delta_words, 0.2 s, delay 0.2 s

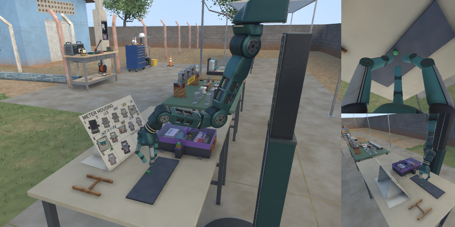R -101 570 939, 2 100 0, 99 -2 -13, 26, tips 0 -22 152, 18 10 153, -18 10 153. Base. Camera 646, 0 34 94, 100 0 0

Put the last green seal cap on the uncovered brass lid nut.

R left 4 down 31 near 6 ccw 2 tipleft 1 close 1t500500500i500500500m500500500 B500500500
